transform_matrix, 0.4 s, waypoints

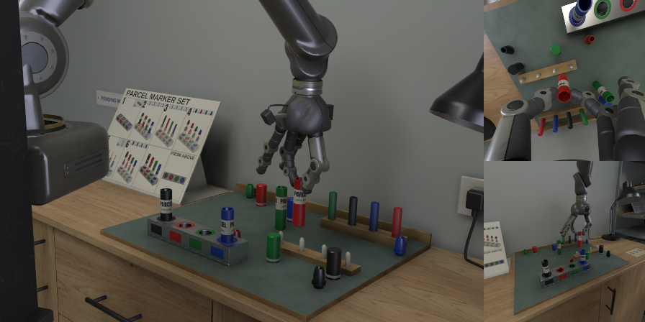R 498 -327 168, 4 4 -100, 68 73 5, 19, tips 0 -23 175, 30 104 173, 0 20 177, -30 107 171. Base. Camera -653 -564 480, 93 29 -23, 31 -95 2
matrix: -0.735 0.677 0.040 0.498 0.678 0.734 0.035 -0.327 -0.006 0.053 -0.999 0.168; gripper: 0.019; thumb: 0.000 -0.023 0.175; index: 0.030 0.104 0.173; middle: 0.000 0.020 0.177; ring: -0.030 0.107 0.171
base: 0.000 0.000 0.000

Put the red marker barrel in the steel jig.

matrix: -0.668 0.743 0.040 0.481 0.744 0.667 0.036 -0.227 0.000 0.054 -0.999 0.168; gripper: 0.005; thumb: 0.000 -0.005 0.168; index: 0.030 0.104 0.172; middle: 0.000 -0.005 0.166; ring: -0.030 0.101 0.174
